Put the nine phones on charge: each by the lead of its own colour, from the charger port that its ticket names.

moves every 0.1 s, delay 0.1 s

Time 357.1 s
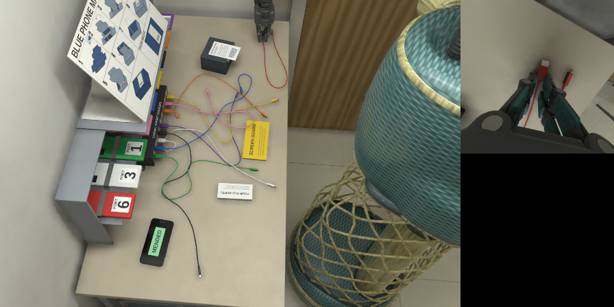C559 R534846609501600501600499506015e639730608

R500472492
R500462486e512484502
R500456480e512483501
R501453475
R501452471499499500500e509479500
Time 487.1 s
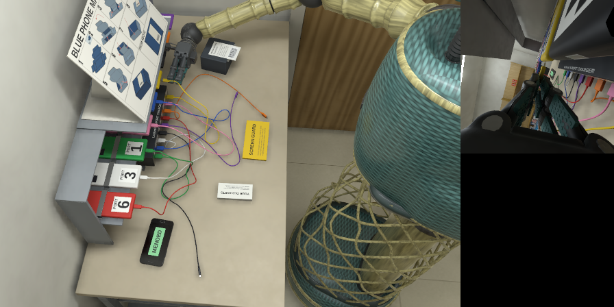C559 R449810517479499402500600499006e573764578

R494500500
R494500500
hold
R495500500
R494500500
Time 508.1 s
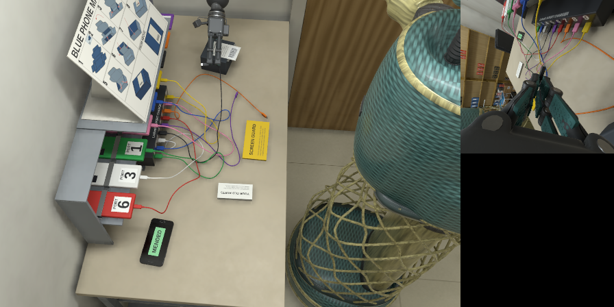C559 R483808537493549413499587550006e596727604

R487503504473506501500
R486503503475505501500e493543491
R482503502479505501500
R478503502484504501500
R474503501490502501500
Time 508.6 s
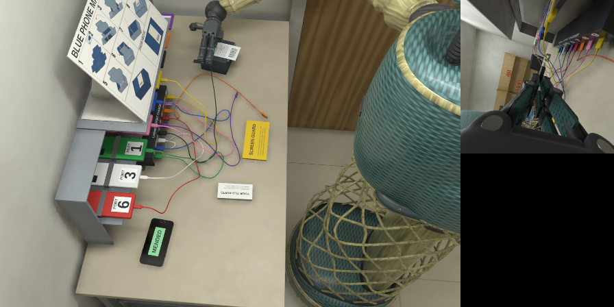C559 R475810540483507402501600507006e592748600

R472503500495501501500
R476502499498501500500
R482502499
R490501499
R495500499
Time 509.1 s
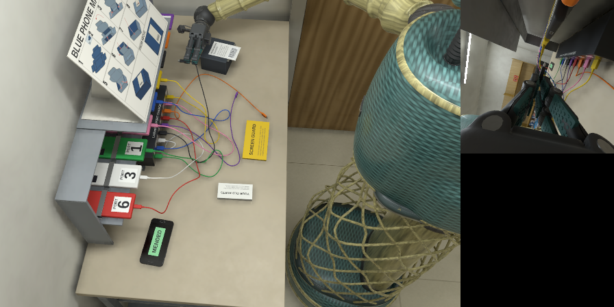C559 R462811541482500402500600500006e580755592

hold
hold
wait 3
R497499499
R493498500
R488497501
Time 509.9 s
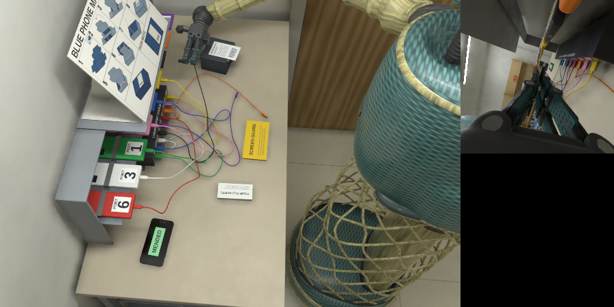C559 R461811541481500402500600500006e579755591

R484497501
R483498499
R485498500
R490498500
R495499500
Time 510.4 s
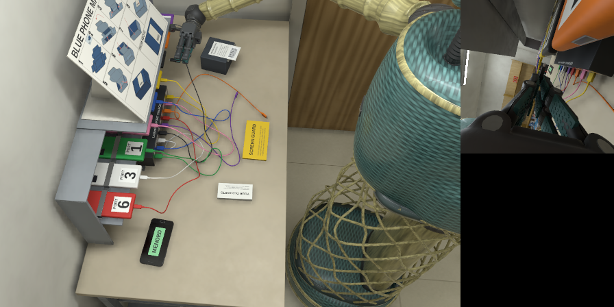C559 R453810542482500402500600500006e571756587

R498499498500500501500
hold
hold
hold
R499500500
R496500500
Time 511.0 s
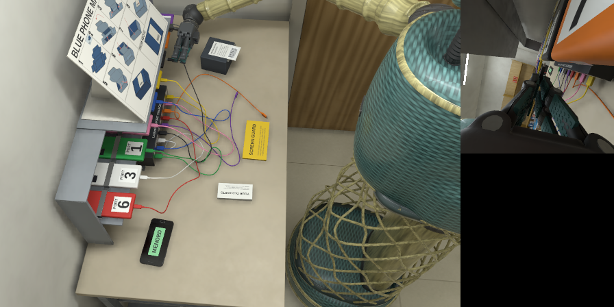C559 R452810542482500402499600500006e570756586

R494500499
R494499499
R495499500
R494499500
hold
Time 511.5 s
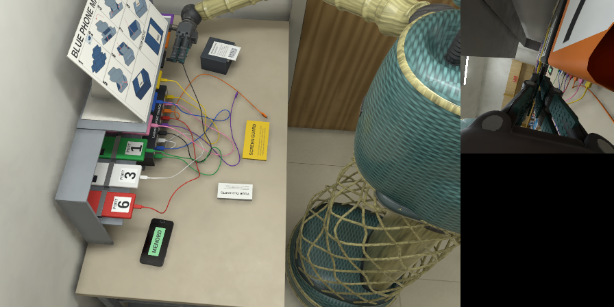C559 R451810542483500402500600500006e567757584

hold
R495499499
R494499499
hold
R493499499
hold
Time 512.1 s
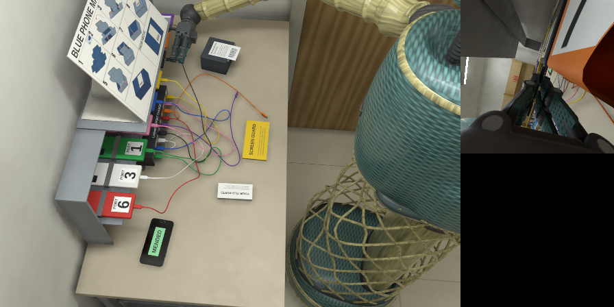C559 R450810542483500401500600500006e567757583

hold
hold
R494499499
hold
hold
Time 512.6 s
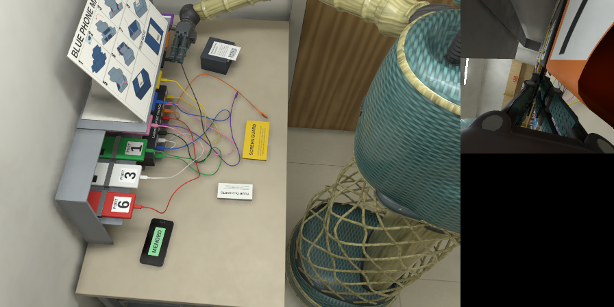C559 R449810542483500402500600500006e566757583

R494499499
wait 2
R500500500500501500500
R502499500500501499500
hold
R502499499
hold
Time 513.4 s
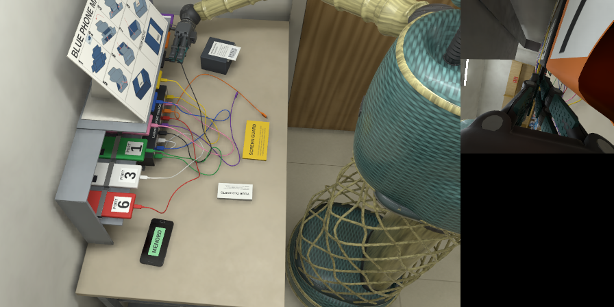C559 R449810542482500402500600500006e567756584

R502499500500500500500
hold
hold
R502500500
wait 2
R501499499
hold
R501499500
hold
